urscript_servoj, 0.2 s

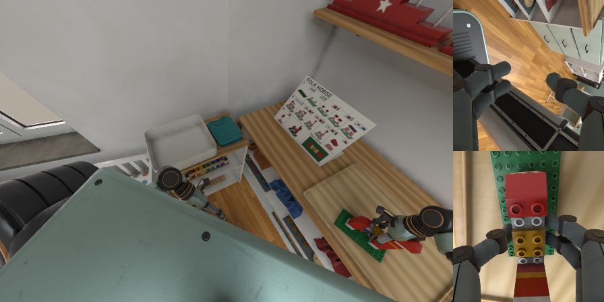R joints -7 52 98 51 -87 30, 391 -482 87, 0 0 -100, 91 -41 0, 26, tips 0 -21 145, 12 22 146, -12 22 146. L joints -38 14 139 58 -94 103, 192 93 155, -10 -72 -68, -3 -68 73, 39, tips 0 29 146, 12 -28 147, -12 -28 147. Torso joints 804. Base. Camera 115 26 752, 50 21 -84, 39 -92 0
servoj([-0.1266, 0.9090, 1.7051, 0.8986, -1.5234, 0.5266]) # right
rq_move(203) # right
set_thumb([0.000, -0.021, 0.145]) # right
set_index([0.012, 0.022, 0.146]) # right
set_middle([-0.012, 0.022, 0.146]) # right
servoj([-0.6617, 0.2509, 2.4233, 1.0209, -1.6446, 1.7938]) # left
rq_move(175) # left
set_thumb([0.000, 0.029, 0.146]) # left
set_index([0.012, -0.028, 0.147]) # left
set_middle([-0.012, -0.028, 0.147]) # left
set_torso([0.804])
set_base([0.000, 0.000, 0.0000])

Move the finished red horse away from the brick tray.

servoj([-0.1055, 0.9063, 1.7247, 0.8985, -1.5575, 0.5419]) # right
rq_move(233) # right
set_thumb([0.000, -0.002, 0.137]) # right
set_index([0.012, 0.006, 0.141]) # right
set_middle([-0.012, 0.007, 0.141]) # right
servoj([-0.6615, 0.2531, 2.4227, 1.0228, -1.6430, 1.7943]) # left
rq_move(176) # left
set_index([0.012, -0.028, 0.146]) # left
set_middle([-0.012, -0.028, 0.146]) # left
set_base([0.000, 0.000, -0.0001])
